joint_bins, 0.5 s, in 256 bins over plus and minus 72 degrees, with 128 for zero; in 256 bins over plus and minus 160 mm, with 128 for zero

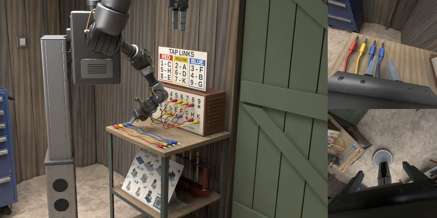R joints 161 9 -124 113 -40 57 -161, 379 -78 1444, 0 0 -100, 0 -100 0, 110. L joints 57 42 -126 65 -74 -24 71, 290 625 844, -37 67 -64, 87 49 0, 26. Torso joints 930. Base. Camera 1 -1576 1510, 20 94 -26, 98 -21 2

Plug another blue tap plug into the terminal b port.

128 128 128 128 128 128 128 255 120 127 127 113 139 132 118 61 128 128 128 128
